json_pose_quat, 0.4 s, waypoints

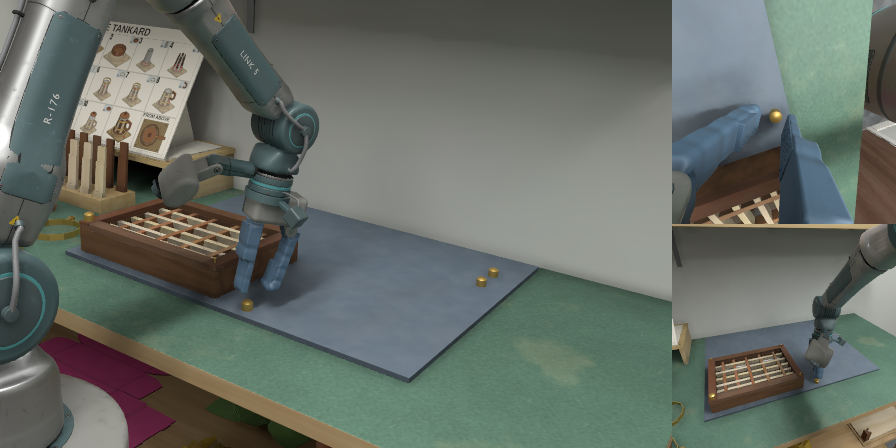R 434 -33 55, -19 11 -98, -84 49 22, 30. Base. Camera -371 -696 506, 80 51 -32, 55 -83 6
{"arm": {"position": [0.434, -0.033, 0.055], "rotation": [0.055, 0.495, -0.862, -0.096], "gripper": 0.030}, "base": [0.000, 0.000, 0.000]}

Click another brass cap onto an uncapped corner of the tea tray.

{"arm": {"position": [0.431, -0.030, 0.022], "rotation": [0.055, 0.496, -0.861, -0.096], "gripper": 0.022}}
